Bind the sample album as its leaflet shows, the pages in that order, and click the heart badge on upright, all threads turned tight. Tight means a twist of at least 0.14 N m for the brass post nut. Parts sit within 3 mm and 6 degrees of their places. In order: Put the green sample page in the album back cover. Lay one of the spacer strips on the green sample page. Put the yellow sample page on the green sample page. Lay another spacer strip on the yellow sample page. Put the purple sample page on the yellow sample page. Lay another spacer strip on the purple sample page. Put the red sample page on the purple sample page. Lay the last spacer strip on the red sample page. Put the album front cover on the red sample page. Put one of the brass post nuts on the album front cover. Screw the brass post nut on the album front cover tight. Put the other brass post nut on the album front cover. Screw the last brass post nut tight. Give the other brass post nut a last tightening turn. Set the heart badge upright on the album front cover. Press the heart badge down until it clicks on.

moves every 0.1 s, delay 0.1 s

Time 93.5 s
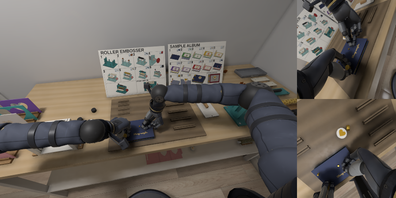C546 R495633331436570467562572532000t515540624i524550625m505547623r491541561l479540555e587570320 L472633318499600500439500421011t516468624i524444626m507441625r489457556l478458551e381568278 E490546

L499500498499539499500
L499500499500534499500
L498500500500530499500
L498500500500528500500
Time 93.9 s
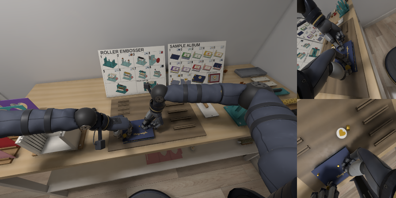C546 R495633331436570467562572532000t516540624i524550625m505547623r491541561l479540555e587570320 L472633318500600501407501462011t516468624i524443626m506441625r489457556l478458551e381555280 E490546

L499500501500530501500e505512505
L499500501499534501500e504530503
L499500500499537500500t499492498m500506498e509534506
L499500500500543500500
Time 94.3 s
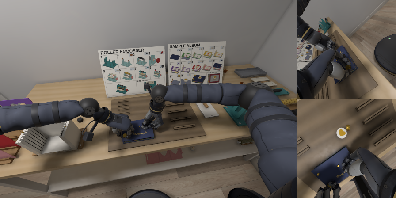C546 R495633331436570467562572532000t516540624i524550625m505547623r491541561l479540555e587570320 L472633318500600500400500509011t517468625i525443626m506441625r489457556l478458551e384564282 E490546

L499500500500549500500
L499500501500553500500e534504529
L499500501500555500500
L499500501500555501500
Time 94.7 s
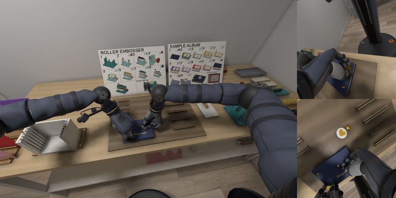C546 R495633331436570467562572532000t516540624i524550625m505547623r491541561l479540555e587570320 L471632318501600501434500575011t516468625i524443626m506441625r489457556l478458551e397568293 E490546

L500500502500555501500e543494526
L500500502501555501500e543486524
L500500502501555501500m500505498
L500500501500543501500t499496499i499502499m500502499
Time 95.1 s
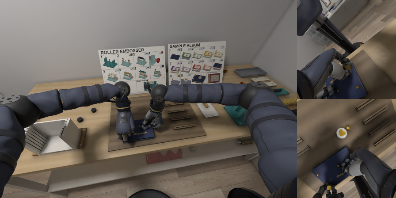C546 R495633331436570467562572532000t516540624i524550625m505547623r491541561l479540555e587570320 L471633319501600500510500600011t516469625i524443626m506442625r489457556l478458551e414565303 E490546

L500500501500525501500t500501500i500499500m500499500e517493507
L500500501501512500500t500502500i500499500m500498500
L500500501501506500500t500503500i500498500m500497500
L499500500500489500500t500504500i500497500m500497500
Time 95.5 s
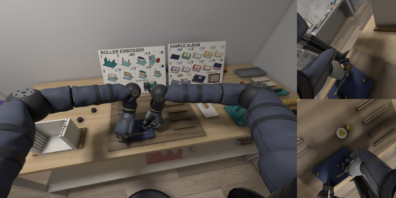C546 R495633331436570467562572532000t516540624i524550625m505547623r491541561l479540555e587570320 L472632319501600500534500594016t516471625i525440626m506439625r489457556l478458551e419563305 E490546

L499501500500465501500i500492499m500495500r500501502l500501502
L499501500500449500500t499501500i499493499r501503504l500501503e467507486
L499500500500444500500i499496500r500502506l501502506
L499500499500444499500l500501504e457503477
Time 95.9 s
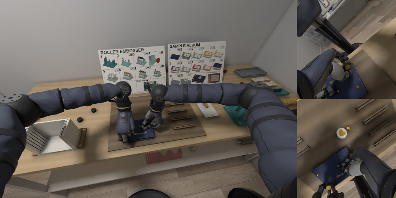C546 R495633331436570467562572532000t516540624i524550625m505547623r491541561l479540555e587570320 L471633319500600501471499596024t516473625i524433625m506434625r490460560l478460554e407566299 E490546

L500500499500444499500l500500502
L500500500500443499500r500500502l500500502e456497470
L500500499500443499500
L500500499500447499500r500500502
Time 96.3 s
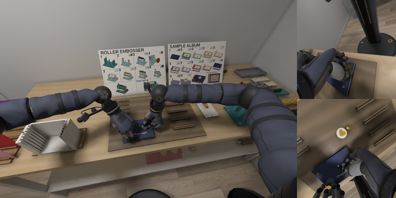C546 R495633331436570467562572532000t516540624i524550625m505547623r491541561l479540555e587570320 L471633318499600500410499544024t515473625i524434626m506434625r490460564l478460557e390565288 E490546

L500499499500454499500r500500502l501500502e475483478
L500500500500459499500r500500502
L501500500500463499500e490477491
Re499502500 L501500499500466499500e492488492
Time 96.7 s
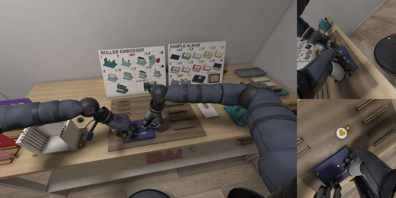C546 R495633331436570467561572532000t516540624i524550625m505547623r491541561l479540555e587570320 L471633318500600500402500482024t515473625i524434626m506434625r490460566l479460559e382557281 E490546

L501499499500469499500e492510489
L501500498499468500500l500501500e491531486
L501500500500463500500e495546485
L501500502501458500500t500498500i500502500e501553487
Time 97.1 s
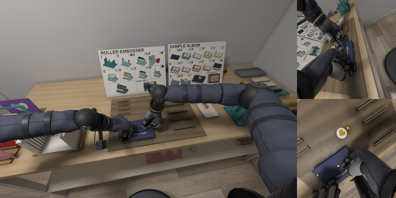C546 R495633331436570467562572532000t516540624i524550625m505547623r491541561l479540555e587570320 L472633318500600499421500438024t515473625i524434626m506434625r490460566l479461559e379568276 E490546

L500500502501453500500t500494500i500506500m501505500
L500500502500447500500
L501500502500444500500t500494500i500506500m500505500
L501500502500444501500t500494500i500506500m499500500
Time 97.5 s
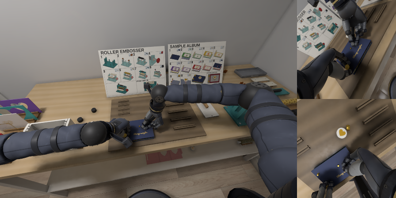C546 R495633331436570467562572532000t516540624i524550625m505547623r491541561l479540555e587570320 L472633318501600500485500401015t515468625i524439626m507437626r490460566l478461559e388585278 E490546

L501500501500459501500t500499499i500506499
Rt501503498 Lt501495498i500502499m500502499
L500501500500499501500t502490497i499503498m500505498r500500498l500499499
L499500500500505501500t501491498i499501499r500500497l501500497e496494501
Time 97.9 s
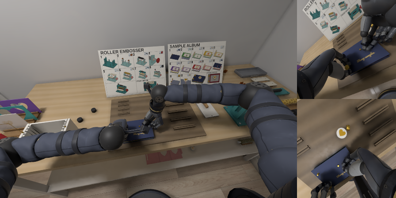C546 R495633331436570467561572532000t516540624i524550625m505547623r491541561l479540555e587570320 L472633318501600501519500402012t515467624i524442625m506437626r490460566l478461559e396592283 E490546

L499500500500520501500i499502499l501499497
L499500500499541501500i499503499r500500497
L499500499500553500500t500491498r500500497l500500498e461467477
L499500499500554499500t499490497i499504499m500505499l500500498
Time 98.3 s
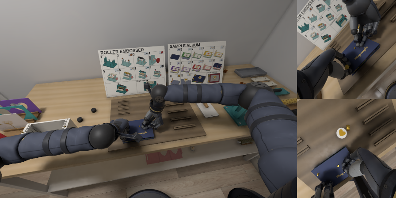C546 R495633331436570467562572532000t516540623i524550625m505547623r491541561l479540555e587570320 L472633318500600500470500405011t516466625i524442625m506438625r490460562l479460556e385583277 E490546

L499500500500550499500r500500497l500499498e477465488
L499500500500544499500m500505498l501499498
L500500500500540499500r500499497l500499498e495462506
L500500501500538499500l500499498e503453515
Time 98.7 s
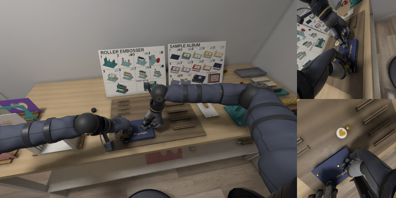C546 R495633331436570467562572532000t516540623i524550625m505546623r491541561l479540555e587570320 L472633318500600500417499444010t515466625i523443625m506438625r490460559l479459553e379568276 E490546

L499500502500535499500
L499500502500533500500i500502499r500499499l500499498
L500500502500532500500e509498511
L500500502500535499500
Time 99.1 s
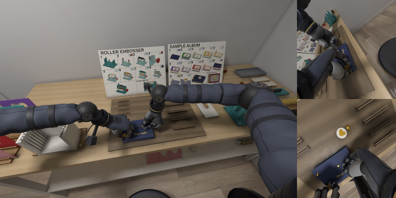C546 R495633331436570467562572532000t516540623i524550625m505547623r491541561l479540555e587570320 L471633318499600500401499490011t516466625i524443625m506438625r490459557l478458551e382560281 E490546

L500500502500542499500r500499499
Rt500504500 L501500501500548499500e524513522
L501500501500553500500
Rt500504499 L501499501500558501500
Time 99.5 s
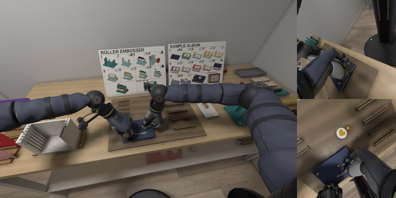C546 R495633331436570467562572532000t516540624i524550625m505547623r491541561l479540555e587570320 L471633318500600501416500554011t516466625i524442625m506438625r490458556l478458551e392564290 E490546

L502499501499561501500e547502532
L502500501499561500500t497491497r500499499
L502500501499561500500e548495525
L502499500500560501500t497492498
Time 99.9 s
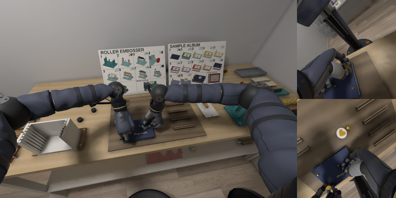C546 R495633330436570467562572532000t516540624i524550625m505547623r491541561l479540555e587570320 L471633319501600501489500599011t516466624i524442625m506438625r490457556l478458550e410564301 E490546

L502499500500544501500t499497499i500501499m500502499
L502499499500524501500t501500500i500499500m500499500r500501501
L501499499500511501500t500502500i500498500m500498500
L501500500500507501500t500503500i500497500m500497500
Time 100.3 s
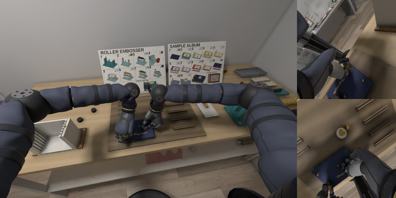C546 R495633331436570467562572532000t516540624i524550625m505546623r491541561l479540555e587570320 L471633319501600501533499595014t517468625i524440625m506437625r490458556l478458550e419563304 E490546

L501500500t500504500i500496500m500496500
Lt499504500i500494500r500501502l500502503
Lm500499500r500502506l500501503
Ll501502506
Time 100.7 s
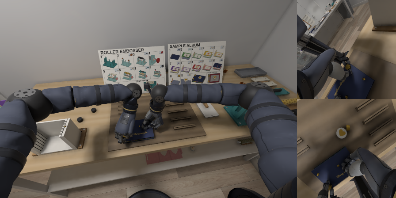C546 R495633331436570467562572532000t516540624i524550625m505546623r491541561l479540555e587570320 L472633319500600500536500593023t516472625i524434625m506433625r490459559l478459553e419563305 E490546

L499500500500499500500i499500500l501501503
L499501500500481500500t499500500r500500502e489500496
L500501499499459500500r500500502l500500502
L499501499499447500500e465506485
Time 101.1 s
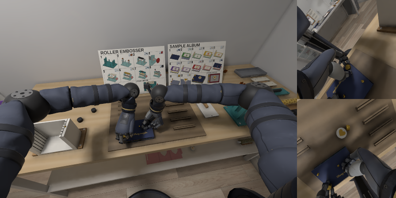C546 R494633330436569467561572532000t516540624i524550625m505547623r491541561l479540555e587570320 L471633319500600500508500600024t515472625i523434625m506433625r490460563l479461556e415564303 E490546

L499500499500444499500r500500502
L499499499500443499500r500500502l500500502e455501476
L499500499500443499500
L500500500500444500500
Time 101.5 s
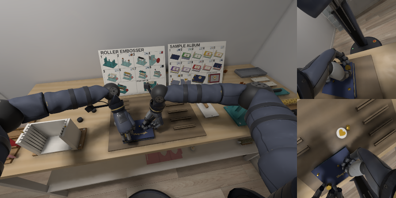C546 R495633331436570467562572532000t516540624i524550625m505546623r491541561l479540555e587570320 L471633318500600500432500573024t515472625i523434625m506433625r490460566l478461559e397565293 E490546

L500500500500444500500e462494470
L500499500500449499500
L501499499500455499500e478480481
L501500499500459499500e486473488
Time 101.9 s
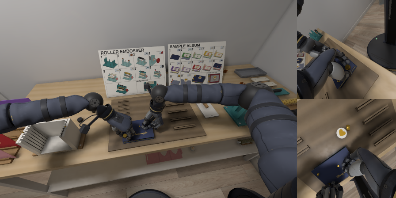C546 R495633331436570467562572532000t516540624i524550625m505547623r491541561l479540555e587570320 L472633318499600499400499507023t515472625i523434625m506433625r490460566l478461559e385561283 E490546

L500500500501464499500
L500500499500469499500e493491493
Re500501500 L501499499499471500500e492511490
L501500499499469500500e491531487
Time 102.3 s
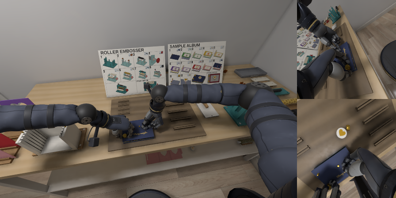C546 R495633331436570467561572532000t516540624i524550625m505546623r491541561l479540555e587570320 L472633317500600499408499460023t515472625i523434625m506433625r490460566l478461559e381556280 E490546

L501500501500464500500e492547484
L500500502501459500500t500498500m501501500e501554487
L500500502501453501500t500494500i500504500m501505500
L501500502500447501500m500505500
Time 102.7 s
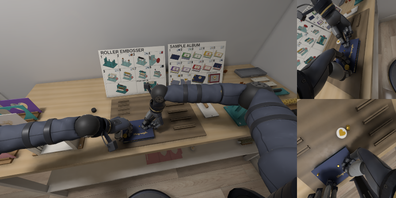C546 R495633331436570467562572532000t516540624i524550625m505547623r491541561l479540555e587570320 L472633318500600499446499416020t515470625i523435625m507435625r490460566l478461559e381576276 E490546

L501500502500444500500t500494500i500504500m500505500
L501500502500444501500t500494499i500504500m500500499
L501500501501459501500t500499499i500504500
Lt501496499i500500499m500503499e517507511
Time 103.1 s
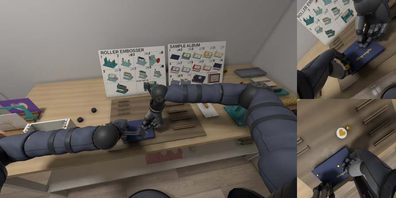C546 R495633331436570467561572532000t516540624i524550625m505546623r491541561l479540555e587570320 L472633318501600500517500402014t514467625i524440626m507436625r490460566l478461559e395590283 E490546

Rm500504502 L500501500500499501500t502492498i500501500m499507499r500500499l501500499
L499500500499505501500t502488497i500501499m499508498r500500497l501500497
L499500500499520501500t501489497i499503499m500506498
L499501500500541501500r500500497
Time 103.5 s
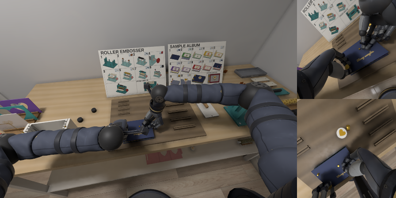C546 R495633331436569467561572532000t516540624i524550625m505546623r491541561l479540555e587570320 L472633318500600499507499400012t516466625i524440625m506438626r491460563l479460557e393587283 E490546

L499500499500553500500r500500497l500500498e461470476
L499500499500554499500t499490497l500500498
L499500500500550499500r500500497l500499498e477466487
L499500500500544499500
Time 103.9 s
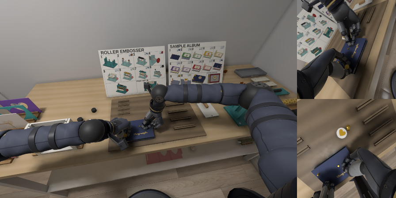C546 R495633331436570467562572532000t516540624i524550625m505546623r491541561l479540555e587570320 L472633318499600500437499422012t516466625i523440625m507438626r491460560l479460555e380574275 E490546

L500500500500538499500t498491497r500499497l500499498e495470503
L500500500500536499500
L499500501499535499500
L499500501499535499500r499499499l500499498
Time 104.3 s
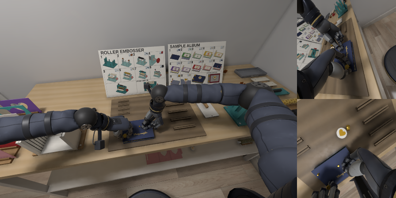C546 R495633331436570467562572532000t516540624i524550625m505546623r491541561l479540555e587570320 L472633318500600500406499466012t515466625i523440625m507438626r491459558l479459553e380564278 E490546

L500500501500536500500
L500500501500539500500
L500500501500545500500t498490497r500499499e520508520
L500500501500551499500
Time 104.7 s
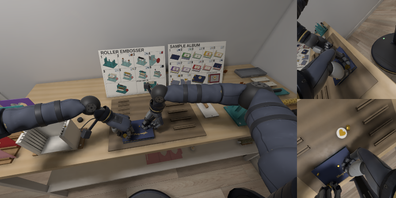C546 R495633331436570467562572532000t516540624i524550625m505546623r491541561l479540555e587570320 L471633318500600500403500523012t515466624i523440625m507438626r490458557l478458551e386566284 E490546

L501499501500557500500
L501500501500560500500e544504533
L501500501500561500500
L501499501500561501500e547495528
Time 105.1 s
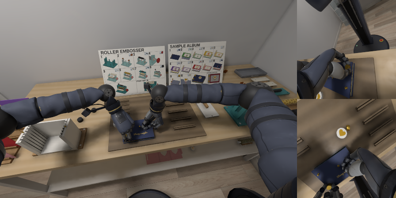C546 R495633331436570467562572532000t516540624i524550625m505547623r491541561l479540555e587570320 L471633318501600500453500589012t515466625i523440625m507438626r490458556l478458551e402568296 E490546

L502499500500561501500
L502499500500556501500t498493498i500502500m500503499r500499500e541492519
L501499500500538502500t499498500i500501500m500501500r500499500
L501499500500520502500t500501500i500499500m500499500r500501500
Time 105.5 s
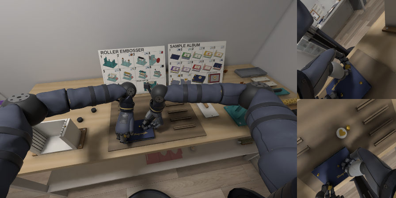C546 R495633330436570467562572532000t516540624i524550625m505546623r491541561l479540555e587570320 L471633318501600500526500597013t515467625i523439625m507438626r490457556l478458551e417565303 E490546

L500500500500510501500t500502500i500498500m500498500r500501500
L500500500500500500500t499503500i500497500m500497500
L499500500501478501500t499504500i500496500m500496500
L499501499500456501500e473505489
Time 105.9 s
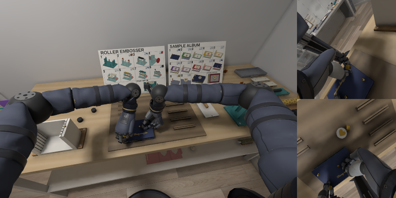C546 R495633331436569467561572532000t516540624i524550625m505546623r491541561l479540555e587570320 L472633319500600500521500598020t515470625i523436625m507434626r490458556l478458551e416566303 E490546

L498501499500445500500i500499500m500499500r500500503l500501503
L499500500500443500500m500500499r500501504
L499500500500443500500i500499500r500503504l501502506e457504475
L499500499500444500500i500499500r500501506
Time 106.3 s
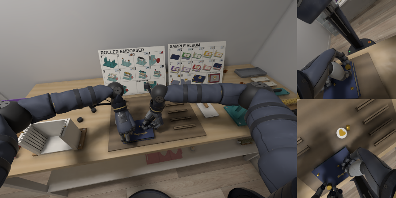C546 R495633331436570467561572532000t516540624i524550625m505546623r491541561l479540555e587570320 L472633318500600500443500582023t515472625i523435625m507433625r490460560l478460554e400568295 E490546

L499500499500444499500l500500503e458497469
L500500499500445499500l500500502
L500499500500450499500r500500502l500500502e470489474
L500499500500455500500e479480482
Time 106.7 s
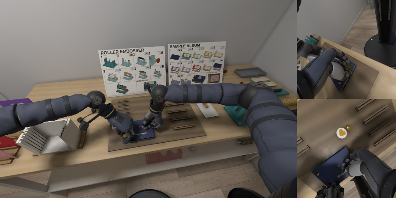C546 R495633331436570467562572532000t516540624i524550625m505546623r491541561l479540555e587570320 L472633318500600500402500518023t515472625i523434625m507433625r490460565l479460558e385566283 E490546

L500500500500459500500
L501500499500464499500
L501500498500467499500e490504488
L501500499500466500500l500501500e492526486
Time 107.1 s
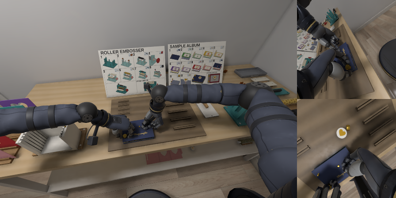C546 R495633331436569467561572532000t516540624i524550625m505546623r491541561l479540555e587570320 L472633318500600499407500464023t515472625i523434625m507433625r490460566l479460559e380561278 E490546

L501500500500462500500e496544484
L500500501500457500500e504553486
L500500502500452501500t500493499i500504500m499505500
L500500502501447501500
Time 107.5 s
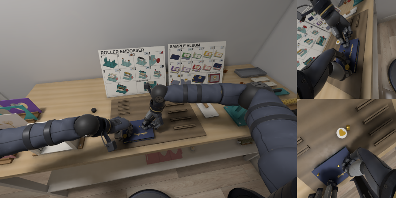C546 R495633331436570467562572532000t516540624i524550625m505546623r491541561l479540555e587570320 L472633318500600498445499417021t515471625i523435625m507434625r490460566l478461559e381580274 E490546

L501500502501444501500i500504500m500505500
L501500502500444500500t500501500i500504500m500505500
L501500501500457501500i500504500m501500500
Lt501500500i500505500m500499500
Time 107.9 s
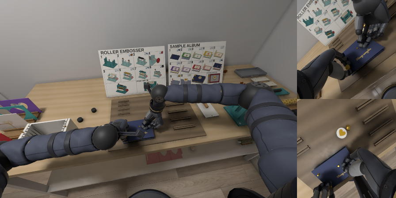C546 R495633331436570467561572532000t516540624i524550625m505546623r491541561l479540555e587570320 L472633318502600500516500401015t514470625i524440625m506438626r490460566l478461559e396593281 E490546

L500501500500498502500i500505500
L500501500500504501500t501495499i500501499m499504499
L500500500499504500500t501492498i499501499m500505499r500499498l501499498
Lt501494498m500504499r500500497
